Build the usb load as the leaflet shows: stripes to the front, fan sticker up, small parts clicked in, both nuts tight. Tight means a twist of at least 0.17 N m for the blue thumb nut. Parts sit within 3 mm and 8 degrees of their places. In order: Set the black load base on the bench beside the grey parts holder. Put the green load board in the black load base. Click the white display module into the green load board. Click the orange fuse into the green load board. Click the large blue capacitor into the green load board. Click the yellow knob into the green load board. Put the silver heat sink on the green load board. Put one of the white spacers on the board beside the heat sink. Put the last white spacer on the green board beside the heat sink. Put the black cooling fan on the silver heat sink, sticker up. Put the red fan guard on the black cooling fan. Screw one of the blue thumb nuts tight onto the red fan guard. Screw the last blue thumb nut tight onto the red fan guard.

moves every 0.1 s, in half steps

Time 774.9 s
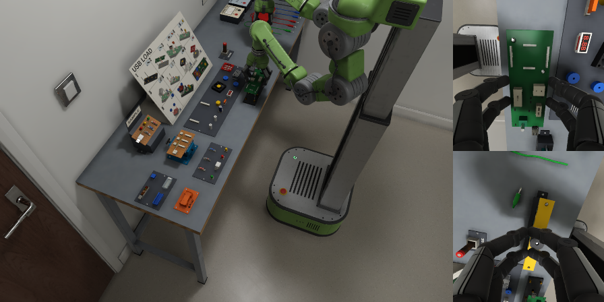C555 R544753617500600500599500484000t518493646i518506646m482506646r482493646e605708574 L533769541500600500407500538055t518535647i518465646m482465646r482535646e578726481

hold
hold
L501512498
L500528500
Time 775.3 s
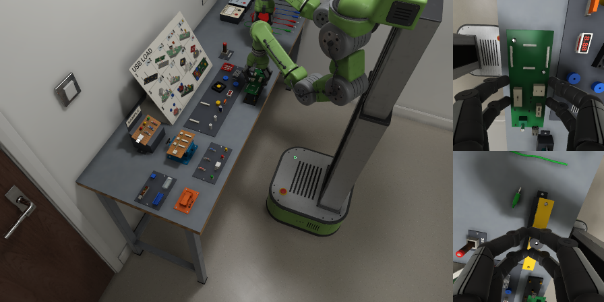C555 R544753617500600500599500484000t518493646i518506646m482506646r482493646e605708574 L533769541500600500407500538055t518535647i518465646m482465646r482535646e578726481

L501546498
L501554498499500502500
L501544498
L501530498i500504500m500504500r500496500
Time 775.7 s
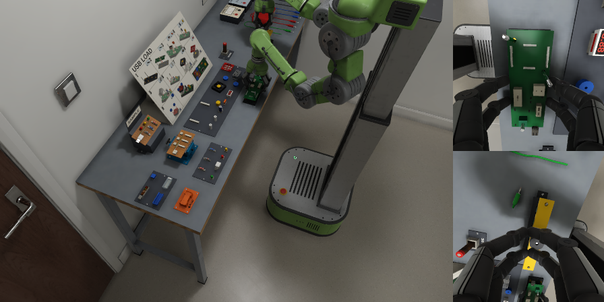C555 R544753617500600500599500484000t518493646i518506646m482506646r482493646e605708574 L533778541500600499407500538055t518535647i518465646m482465646r482535646e579730481

L501512498t500499500i500501500m500501500r500499500
L502504497t500501500i500499500m500499500r500501500
Lt500502500i500499500m500499500r500501500
Lt500502500i500498500m500498500r500502500
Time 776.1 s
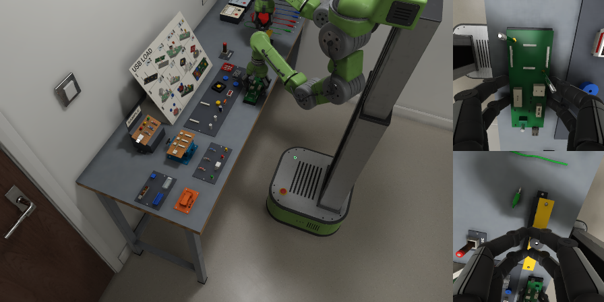C555 R544753617500600500599500484000t518493646i518506646m482506646r482493646e605708574 L533781541499600500407500538059t518538647i518463647m482463647r482537647e579730480

Lt500503500i500497500m500497500r500503500
Lt500504500i500496500m500496500r500504500
hold
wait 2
L501496498m500499500
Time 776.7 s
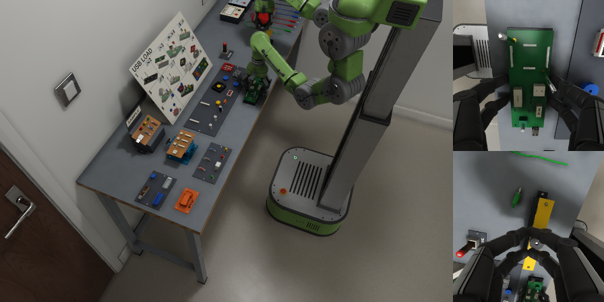C555 R544753617500600500599500484000t518493646i518506646m482506646r482493646e605708574 L533781541499600500407500538065t518541647i518460647m482460647r482541647e579730480

L501484498
L501468498
L501450498
L501440498t500497500i500503500m500503500r500497500
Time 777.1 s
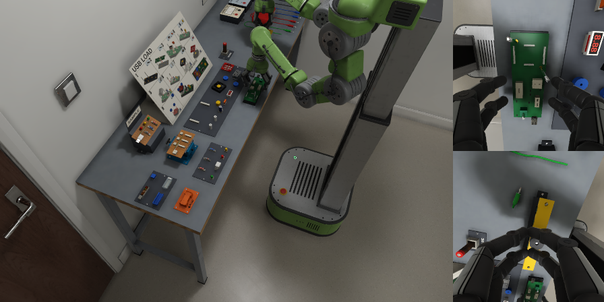C555 R544753617500600500599500484000t518493646i518506646m482506646r482493646e605708574 L533774541499600500407499538065t518541647i518460647m482459647r482541647e579729481

L494438499t500492500i500508500m500508500r500492500
L485442498501500498500t500488500i500512500m500512500r500488500
Rr500503499 L466456494504500498500t500488500i500512500m500512500r500488500
L450474490506500497500t500488500i500512500m500512500r500488500
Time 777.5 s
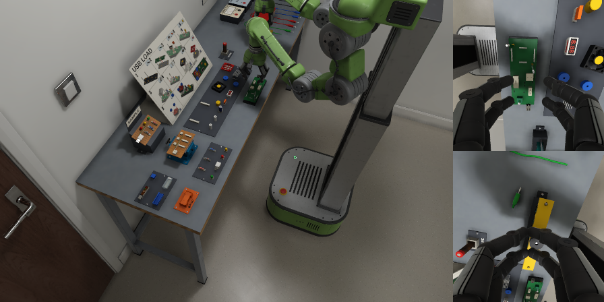C555 R544753617500600500599500484000t518493646i518506646m482506646r482493646e605708574 L530764541500600501407500538044t518530647i518470647m482470647r482530647e576723483

L439488490506500497500t500497499i500505499m500505499r500495499
Ri500497499 L436496490506500497500t500496499i500506499m500506499r500494499
L437498489508500498500t500498500i500503500m500503500r500497500
L440502488508500498500t500496499i500504499m500504499r500496499
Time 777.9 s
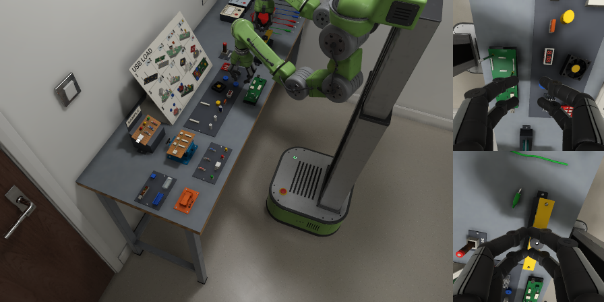C555 R544753617500600500599500484000t518493646i518506646m482505646r482492646e605708574 L515763539503600507407500538029t518523646i518478646m482478646r482522646e570722485

L443514490508500498500t500500501i500500501m500500501r500500501
L452528491505500499500t500499500i500502500m500502500r500498500
L469536493t500498500i500504500m500504500r500496500
L488534497t500499500i500499500m500500501r500500501
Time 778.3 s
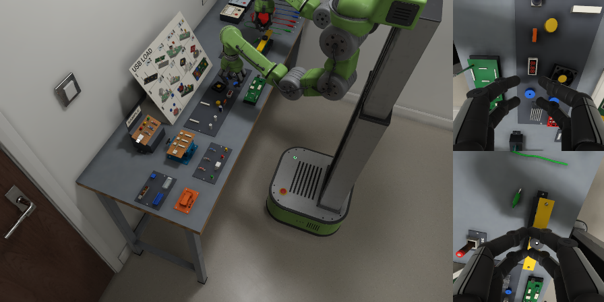C555 R544753617500600500599500484000t518493646i518506646m482505646r482492646e605708574 L507769538505599510407501538024t518521646i518481646m482480646r482520646e564723486

L498522499t500501500i500498500m500499500r500502500
hold
Lr500501500
Lm500499500
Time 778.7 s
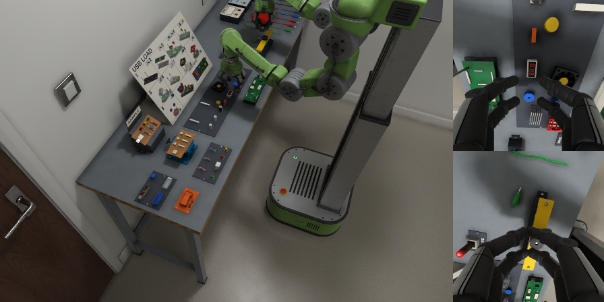C555 R544753617500600500599500484000t518493646i518506646m482505646r482492646e605708574 L507770538504599510407500538028t518522646i518478646m482479646r482522646e564725486

L501500498
L498510496
L496520495500502500500
L495534497
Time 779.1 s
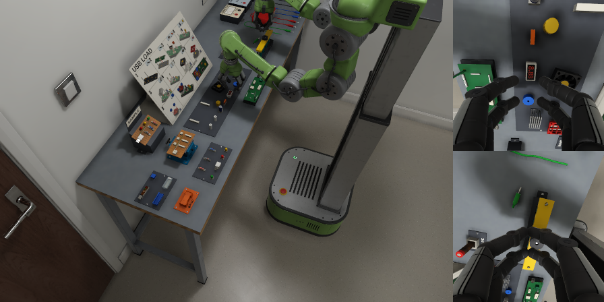C555 R544753617500600500599500484000t518493646i518506646m482505646r482492646e605708574 L506773537504599510408500538029t518522646i518478646m482478646r482522647e564725486

L495542497502502501500
L498536496
L501524498
L503510499
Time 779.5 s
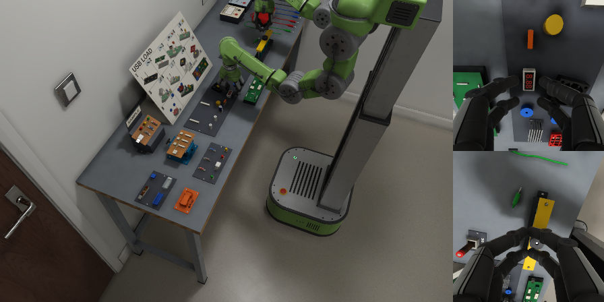C555 R544753617500600500599500484000t518493646i518506646m482505646r482492646e605708574 L505780537504599510408500539029t518522646i518478646m482478646r482522647e564728486

L503504499500500500500
hold
Lt500498500i500502500m500502500r500497500
Lt500496500i500504500m500504500r500495500
Lm500504500r500495500
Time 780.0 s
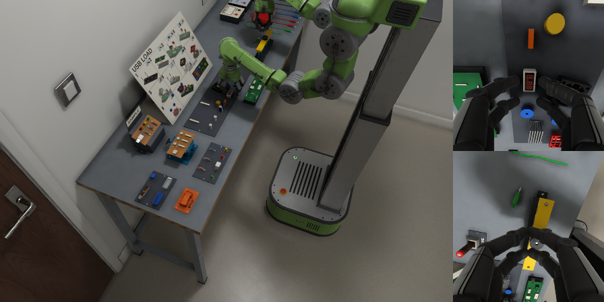C555 R544753617500600500599500484000t518493646i518506646m482505646r482492646e605708574 L505780537504599510408500539027t518521646i518479646m482479646r482521647e564728486

Rt500503499 Lt500496500i500504500m500504500r500495500
Ri500496499 Lt500496500i500504500m500504500r500495500
Ri500496498 Lt500496500i500504500m500504500r500495500
Ri500496498 Lt500496500i500504500m500504500r500495500
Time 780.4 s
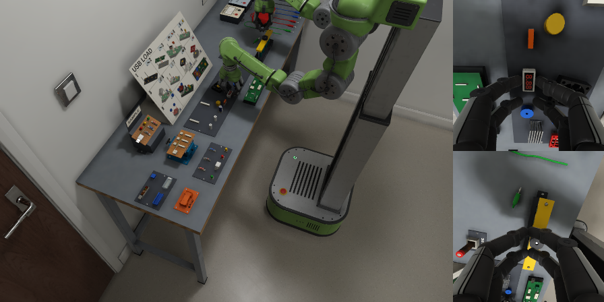C555 R544753617500600500599500484000t518493646i518506646m482505646r482492646e605708574 L505780537504599510408500539017t518516646i518483646m482484646r482515647e564728486

Lt500501500i500499500m500504500r500495500
Li500499500m500504500r500495500
Lm500504500r500495500
Lm500504500r500494500
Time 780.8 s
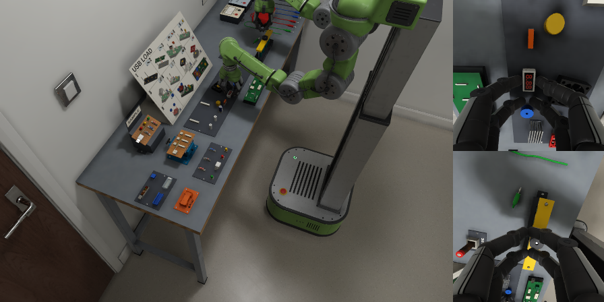C555 R544753617500600500599500484000t518493646i518506646m482505646r482492646e605708574 L505780537504599510408500539018t518517646i518483647m482489646r482508647e564728486

Rt500502499 Lm500504500
Lm500505500
Lm500505500
Lt500493498i500511496m500510495r500488494
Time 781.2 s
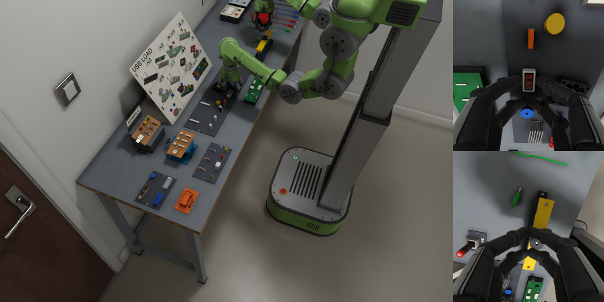C555 R544753617500600500599500484000t518493646i518506646m482505646r482492646e605708574 L505780537504599510408500539018t518517646i518483647m482492647r482506648e564728486

Lt500479491i500530485m500529482r500469480
Lt500498499i500503499m500506498r500494497
Lt500485493i500521490m500524487r500476486
Lt500472484i500537476m500540470r500460469
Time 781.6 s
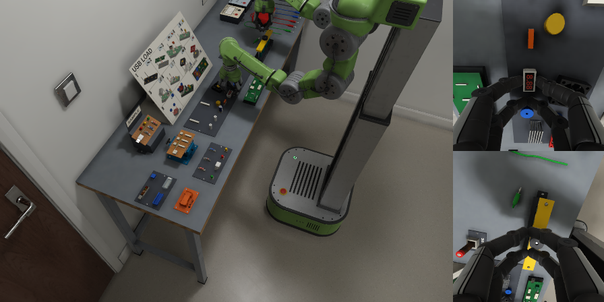C555 R544753617500600500599500484000t518493646i518506646m482505646r482492646e605708574 L505780537504599510408500539013t518515646i518486646m482493647r482504647e564728486

Lt500466478i500545466m500547459r500454458
Lt500467479i500545467m500546460
hold
Lr500454459
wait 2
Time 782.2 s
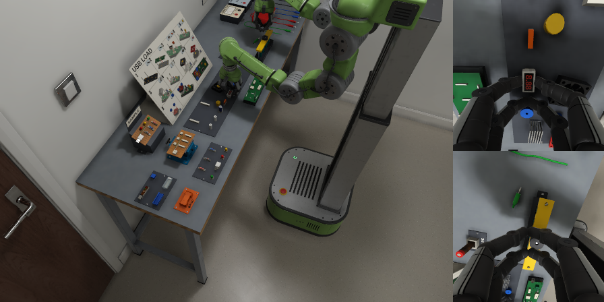C555 R544753617500600500599500484000t518493646i518506646m482505646r482492646e605708574 L505780537504599510408500539011t518513645i518486645m482495646r482504646e564728486

L502484497
L502466497
L501438498
L503418499
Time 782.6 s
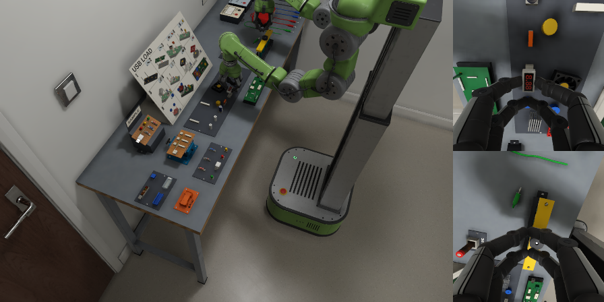C555 R544753617500600500599500484000t518493646i518506646m482505646r482492646e605708574 L505772537504599511408500539011t518513645i518486645m482495646r482504646e564726486

L511412502
L525424505
L554452511
L579476516
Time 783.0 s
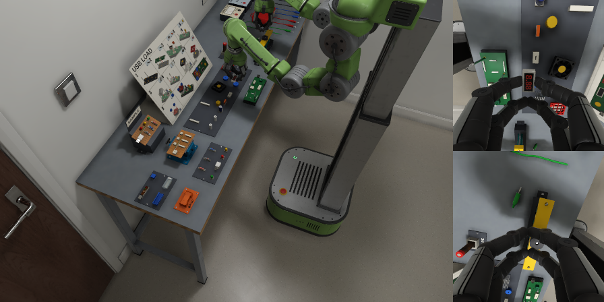C555 R544753617500600500599500484000t518493646i518506646m482505646r482492646e605708574 L510759539504599511408499539011t518513645i518486645m482495646r482504646e566721486

L597492520498498499500
L601498522
L599504521501498498500e546510481
L588512519e540510479
